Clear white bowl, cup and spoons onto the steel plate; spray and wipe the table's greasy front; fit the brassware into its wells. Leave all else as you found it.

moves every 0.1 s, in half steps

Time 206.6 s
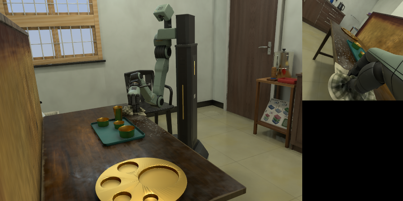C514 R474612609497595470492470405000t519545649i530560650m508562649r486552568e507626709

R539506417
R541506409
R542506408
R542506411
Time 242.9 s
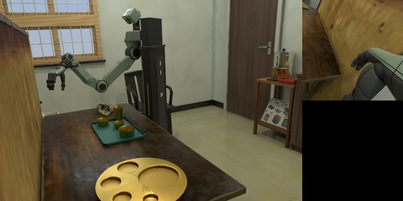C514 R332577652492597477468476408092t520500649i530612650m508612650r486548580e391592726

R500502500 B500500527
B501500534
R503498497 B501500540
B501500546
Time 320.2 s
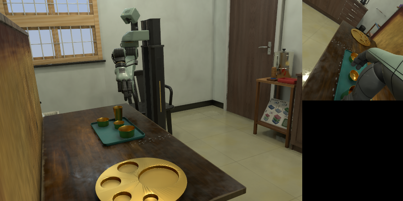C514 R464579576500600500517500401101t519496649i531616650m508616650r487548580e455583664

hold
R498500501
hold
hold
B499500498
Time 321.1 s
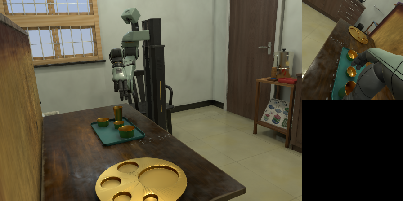C514 R458579577500600500513500401101t519496649i531616650m508616650r487548580e453584665

R498498501 B493500474
B491500469
B489500464
B488500460
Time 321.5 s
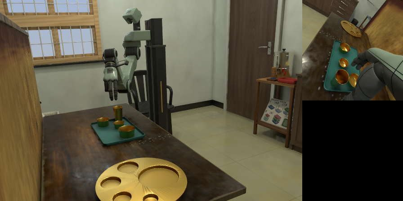C514 R443579581500600500503500400101t519496649i531616650m508616650r487548580e448583669

R500500500 B487500456
B486501452
B486501449
B485501446
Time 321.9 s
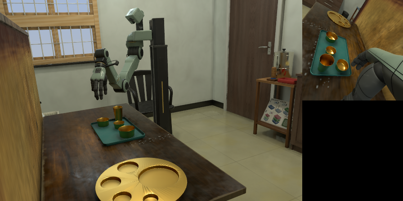C514 R422579590500600500487500401101t519496649i531616650m508616650r487548580e441583676

B483501444
B482501441
B482501438
R499500502 B481501435
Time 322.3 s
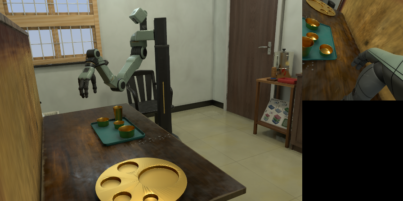C514 R400579606500600500469500405101t519496649i531616650m508616650r487548580e434583686

B481501434
B481501433
B480501432
B480501431
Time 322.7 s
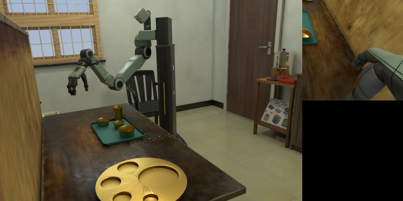C514 R378579628500600500450500413101t519496649i531616650m508616650r487548580e428584699

B480502430
B480502430
B480502432
B480501434
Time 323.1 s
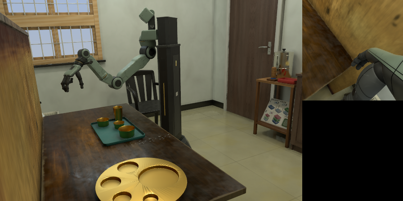C514 R360579655500600500432500426101t519496649i531616650m508616650r487548580e425584714

B480501435
B481501435
B482501436
B482501438
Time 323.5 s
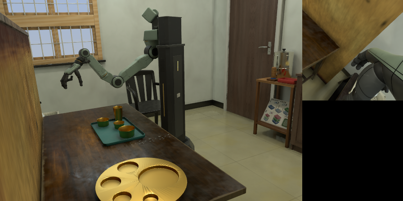C514 R350579682500600500419500441101t519496649i531616650m508616650r487548580e425584727

B483501441
B484501445
B485501448
B485501451
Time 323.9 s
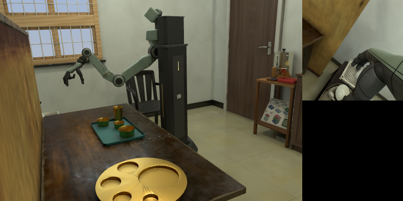C514 R346579707500600500410500456101t519496649i531616650m508616650r487548580e427584739

B486501454
B488501459
B490501463
R500500500 B491501467
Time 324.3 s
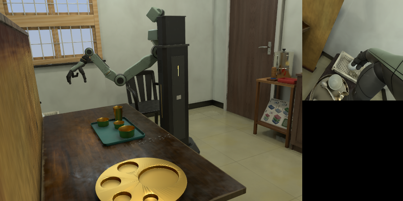C514 R345579725500600500405500468101t519496649i531616650m508616650r487548580e430584747

B491501472
R501498497 B493501477
B495501481
B496501486
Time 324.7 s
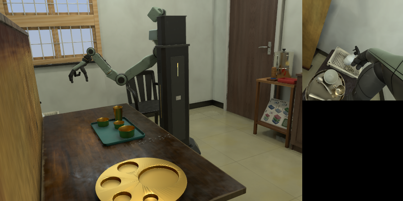C514 R346578735500600500403500474101t519496649i531616650m508616650r487548580e432583752

R500502500 B497501490
R501500497
B498501499
B496501500
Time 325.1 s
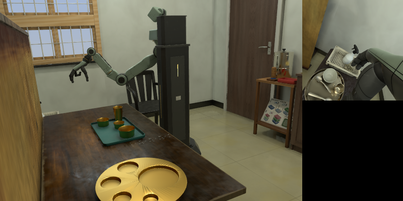C514 R346579736500600500403500475101t519496649i531616650m508616650r487548580e433584752

B492501500
B488501500
B484501501
B481500502
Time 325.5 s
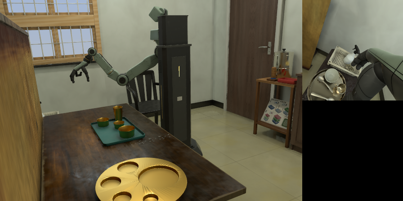C514 R349579733500600500403500476101t519496649i531616650m508616650r487548580e436583749

B477500503
B473500502
B470500502
B467500502
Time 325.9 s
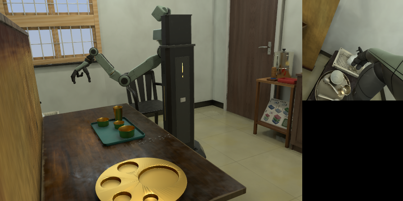C514 R355579723500600500403500477101t519496649i531616650m508616650r487548580e441583739

B463500502
B460500502
B457500502
B455500501
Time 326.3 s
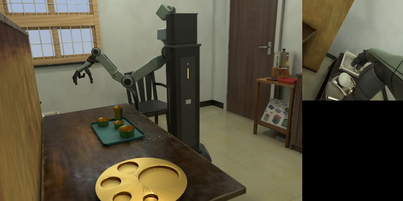C514 R363579707500600500403500477101t519496649i531616650m508616650r487548580e449583724

B452500501
B449499500
B446499500
B444499498
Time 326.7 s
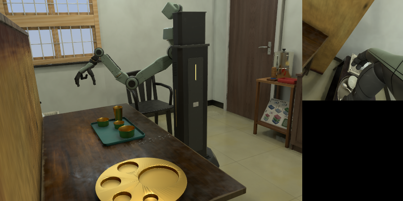C514 R374579687500600500403500477101t519496649i531616650m508616650r487548580e460584704

B443500497
B441500496
B439500497
B438500497
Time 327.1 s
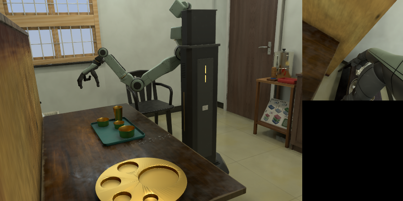C514 R386579665500600500402500478101t519496649i531616650m508616650r487548580e472584681

B436500497
B435500497
B435500496
B434500496
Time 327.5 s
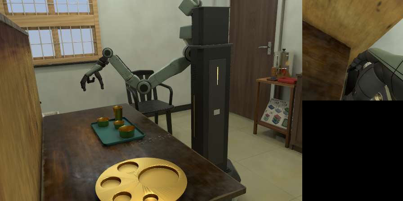C514 R399579641500600500402500479101t519496649i531616650m508616650r487548580e485584657

B433500496
B433500496
B434500496
B434500496
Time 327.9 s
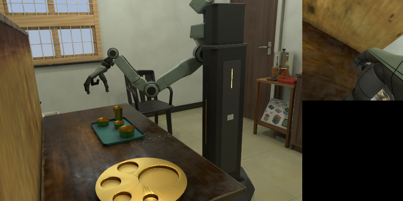C514 R413579616500600500402500480101t519496649i531616650m508616650r487548580e499584631

B435500496
B436500496
B437500496
B438500496
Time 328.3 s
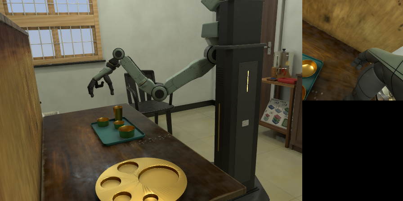C514 R425579592500600500402500481101t519496649i531616650m508616650r487548580e511584606

B438500496
B440500496
B442500497
B445500497
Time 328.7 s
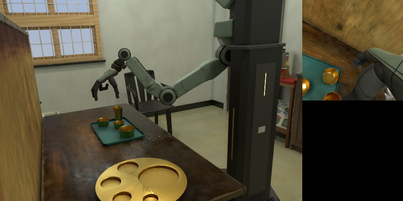C514 R436579570500600500402500482101t519496649i531616650m508616650r487548580e523584582

B447500497
B449500497
B451500497
B454500497
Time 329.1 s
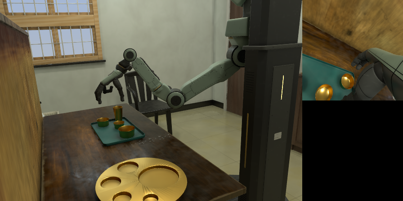C514 R446579551500600500401500483101t519496649i531616650m508616650r487548580e532584562

B457500497
B460500498
B464500498
B467500498
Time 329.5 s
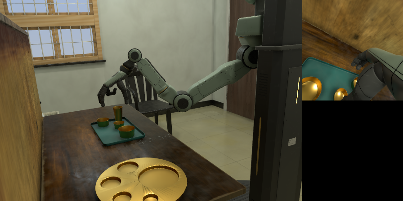C514 R453579536500600500401500484101t519496649i531616650m508616650r487548580e540584546

B470500498
B473500499
B477500499
B480500499
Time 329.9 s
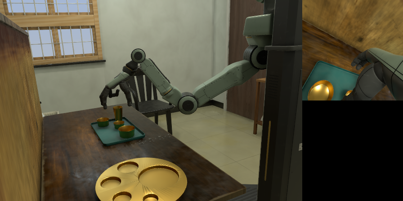C514 R457579527500600500401500484101t519496649i531616650m508616650r487548580e545584536

B484500499
B488500499
B492500500
B496500500
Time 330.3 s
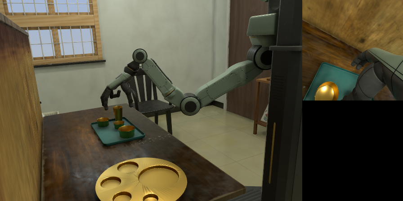C514 R459579523500600500401500485101t519496649i531616650m508616650r487548580e547584531

hold
hold
hold
hold
E502500
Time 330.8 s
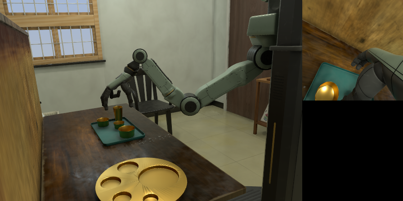C514 R459579523500600500401500485101t519496649i531616650m508616650r487548580e547584530

E516499
E544497
E578496
E605495
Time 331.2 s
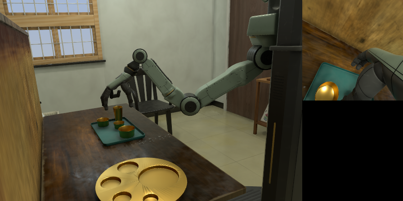C514 R459579523500600500401500485101t519496649i531616650m508616650r487548580e547584530

E617495
E612495
E589496
E555497
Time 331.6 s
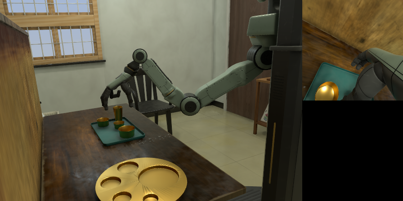C514 R459579523500600500401500485101t519496649i531616650m508616650r487548580e547584530

hold
hold
hold
hold
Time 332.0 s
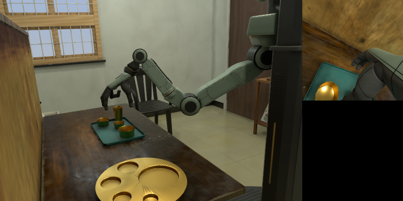C514 R459579523500600500401500485101t519496649i531616650m508616650r487548580e547584530

hold
hold
R508512503
R516526503
R524540506500498500500
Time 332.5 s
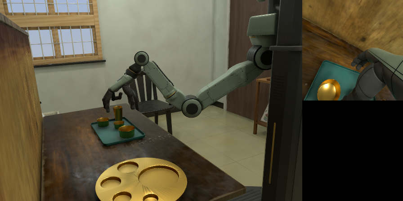C514 R461582523500600500401500484101t519496649i531616650m508616650r487548580e549586531

R527546508
R524542506
R518530504
R510514503
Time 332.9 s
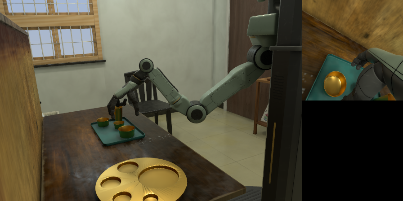C514 R466591524500600500401500484101t519496649i531616650m508616650r487548580e555594531

hold
hold
R500500500
R500502498
R501512492
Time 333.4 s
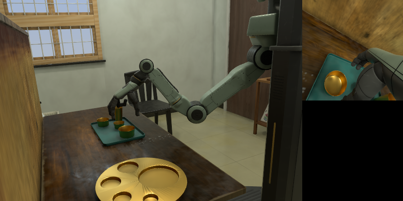C514 R466591524500600500401500484101t519496649i531616650m508616650r487548580e555595531

R501524484
R502538476
R502548474
R502550482
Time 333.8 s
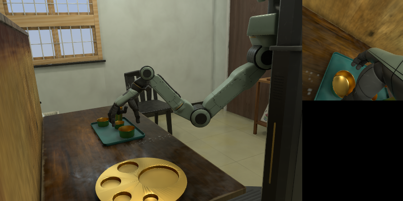C514 R467600519500600500401500484101t519496649i531616650m508616650r487548580e559599529

R501546492
R500538498
R500530498
R500516500
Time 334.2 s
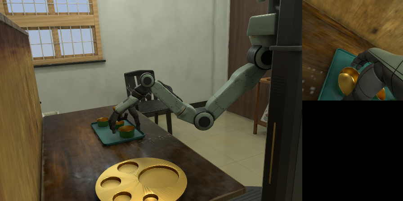C514 R466608519500600500401500484101t519496649i531616650m508616650r487548580e563603528

R502506500
hold
hold
Rt500502500i500497500m500498500
Rt500505500i500494500m500495500
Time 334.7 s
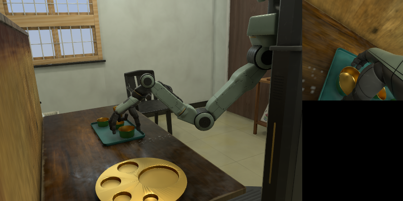C514 R467608519500600500401500484100t519496649i531615650m508616650r487548580e564603528

Rt500508500i500491500m500492500
Rt500510500i500489500m500490500
Rt500511500i500489500m500489500
Rt500511500i500489500m500489500
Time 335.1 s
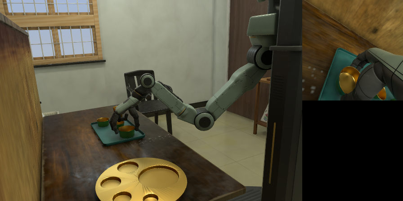C514 R467608519500600500401500484077t519507649i531602650m508605650r487548580e564603528

Rt500498500i500499500m500489500
Rt500501500i499498500m500501500
Rt500506500i499497500m500501499r500500498
Rt501513500i499495500m500500499r500500496
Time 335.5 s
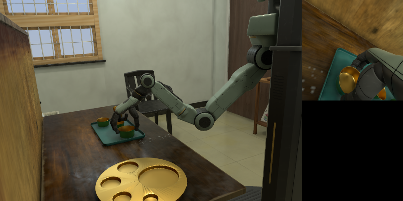C514 R467608519500600500401500484075t519507649i531601650m508601650r487548580e564603528

Rm500497499
Rt501511500i500493500m500495500r500500496
R500498500r500500497
R500486500r500500497
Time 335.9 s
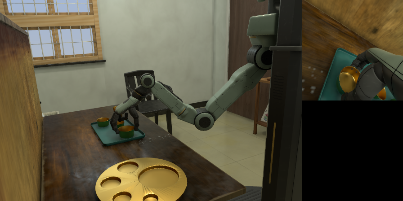C514 R467608519500600500401500484073t519509649i531601650m508601650r487548574e564603528

R500472500r500501497
R500460498
R501454492500498500500r500501497
R505466470
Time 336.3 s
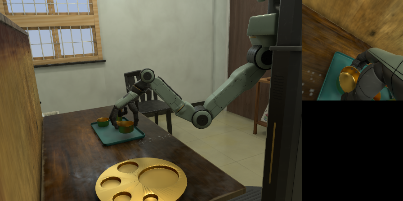C514 R467601518500600500401500483073t519509649i531601650m508601650r487550571e560600528

R507482446500498500500r500501497
R509492424500498500500
R510494409500498500500
R513498401500496500500i499493500r500501499
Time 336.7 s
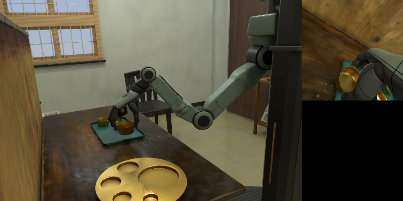C514 R469598502500600500402500482073t519509649i531601650m508601650r487550568e560599519

R513498399
R513498399500496500500
R513496401
R513498401500496500500
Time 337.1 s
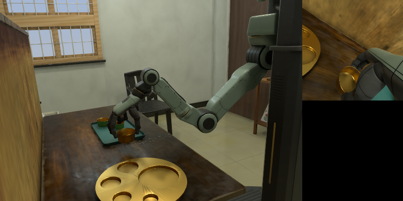C514 R471598480500600500402500479073t519509649i531601650m508601650r487551568e561598507

R513498401
R513496399498496500500
R513496399
R513498403500496502500
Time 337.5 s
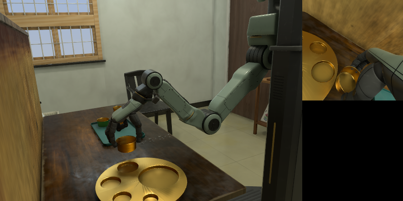C514 R474597457501600500403501477073t519509649i531601650m508601650r487551568e562595496

R510498411
R508506428
R507516448498498500500
R505524472
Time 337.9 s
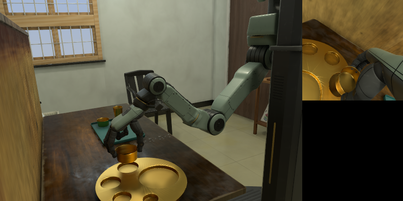C514 R476599441500600500403500475073t519509649i531601650m508600650r487551568e564592487

R501524492
R502516500
hold
hold
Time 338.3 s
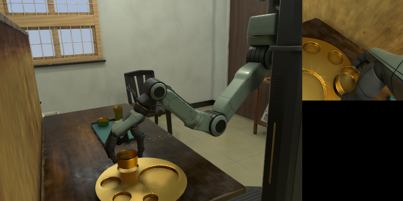C514 R476603440500600500403500475073t519509649i531601650m508600650r487551568e566594488

hold
R498504502
R498510502
R498512500
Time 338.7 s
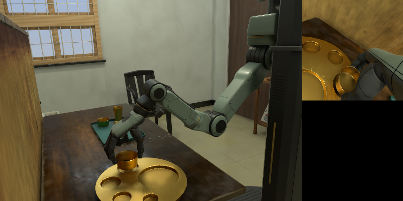C514 R476604440500600500403500475073t519509649i531601650m508600650r487551568e566594488

R500510500
R502506496
R503502494
R500500496
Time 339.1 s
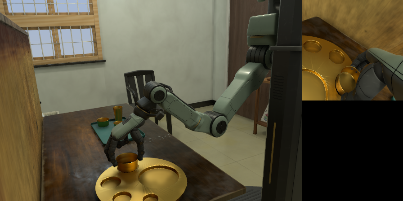C514 R476606439500600500403500475073t519509649i531601650m508600650r487551568e566595488

R498500498
R496500502
R495500506
R497500508
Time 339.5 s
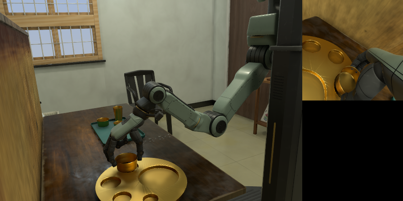C514 R475606439500600500403500474073t520509649i531600650m508600650r487551568e566595488

R501500508
R503502506
R504502504
R504502500
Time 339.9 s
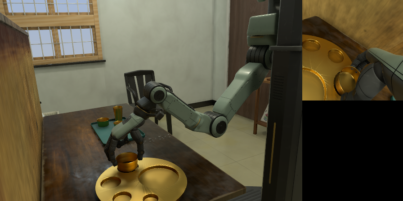C514 R476606440500600500403500474073t520509649i531600650m508600650r487551568e566596489

R504504496
R500506496
R498508498
R498508500
